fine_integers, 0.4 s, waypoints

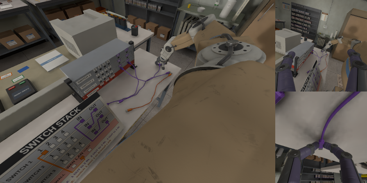R 356 -720 819, 31 -40 -87, 79 61 0, 7, tips 0 -12 145, 0 11 145. L 318 179 1325, 20 -98 -7, -93 -21 30, 126, tips 0 75 146, 0 -74 147. Base. Head -50 56. Camera 62 -56 1414, 36 -43 -83, -77 -64 0
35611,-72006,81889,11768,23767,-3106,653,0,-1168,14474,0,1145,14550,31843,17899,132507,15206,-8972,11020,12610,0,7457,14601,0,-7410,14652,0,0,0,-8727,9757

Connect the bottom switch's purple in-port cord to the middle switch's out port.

36698,-68343,85887,9910,24470,-2491,0,0,369,13831,0,-1153,13404,31798,17971,132521,15196,-8975,11034,12610,0,7458,14601,0,-7410,14652,52,15,1,-8725,9756
